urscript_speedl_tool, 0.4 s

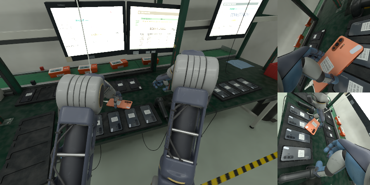R 129 452 612, 0 100 0, -89 0 46, 20, tips 14 17 90, 14 62 91, 5 36 62, -9 34 55. L -139 570 623, 2 100 -1, -24 -1 -97, 70, tips 13 1 105, 18 -81 106, 4 -81 105, -10 -82 103. Camera 1446, 0 61 79, 100 0 0

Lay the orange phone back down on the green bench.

speedl(in_tool([-0.001, -0.003, 0.000, -0.01, 0.00, 0.02]), a=5) # right
rq_move(192) # right
set_thumb([0.000, 0.000, 0.000]) # right
set_index([0.000, 0.000, 0.000]) # right
set_middle([0.000, 0.000, 0.000]) # right
set_ring([0.000, 0.000, 0.000]) # right
speedl(in_tool([-0.034, -0.107, 0.015, 0.01, -0.03, -0.69]), a=5) # left
rq_move(81) # left
set_thumb([0.003, 0.000, -0.002]) # left
set_index([-0.003, 0.001, 0.001]) # left
set_middle([0.000, 0.000, 0.000]) # left
set_ring([0.000, 0.000, 0.000]) # left
